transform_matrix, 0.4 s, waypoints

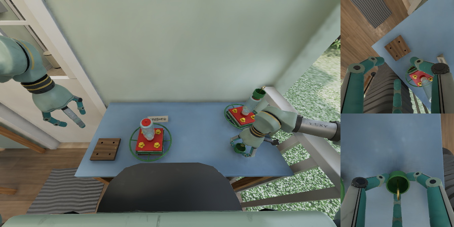R 361 -367 34, 0 0 -100, -63 78 0, 44, tips 0 -28 145, 27 15 146, -27 16 146. L 382 358 251, 0 -1 -100, 99 -10 0, 65, tips 0 41 147, 35 -21 147, -35 -20 146. Base. Camera 103 -1 602, 66 -1 -75, -1 -100 0
right matrix: -0.780 -0.625 -0.001 0.361 -0.625 0.780 0.002 -0.367 0.000 0.002 -1.000 0.034; gripper: 0.044; thumb: 0.000 -0.028 0.145; index: 0.027 0.015 0.146; middle: -0.027 0.016 0.146
left matrix: 0.104 0.995 0.001 0.382 0.995 -0.104 -0.006 0.358 -0.006 0.001 -1.000 0.251; gripper: 0.065; thumb: 0.000 0.041 0.147; index: 0.035 -0.021 0.147; middle: -0.035 -0.020 0.146
base: 0.000 0.000 0.000

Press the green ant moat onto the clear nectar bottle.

right matrix: -0.780 -0.625 -0.001 0.360 -0.625 0.780 0.003 -0.367 -0.001 0.002 -1.000 0.034; gripper: 0.029; thumb: 0.000 0.002 0.129; index: -0.011 -0.007 0.119; middle: 0.011 -0.007 0.120
left matrix: 0.104 0.995 0.001 0.381 0.995 -0.104 -0.006 0.356 -0.006 0.002 -1.000 0.250; gripper: 0.066; middle: -0.036 -0.019 0.147
